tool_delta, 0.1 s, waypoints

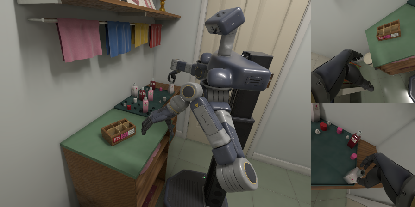R 195 536 1611, 0 100 0, -70 0 72, 37, tips 16 21 125, 24 73 125, 6 73 125, -10 40 66, -22 39 60. L 29 413 550, 0 100 0, 98 0 -19, 96, tips 15 12 123, 21 -106 124, 4 -106 125, -13 -107 122, -28 -104 102. Base. Camera 678, 2 45 89, 100 -4 0

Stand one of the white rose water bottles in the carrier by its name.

R500499508500500499501t500500500i500500500m500501500r500500500l500500500 L500500500 B500501500
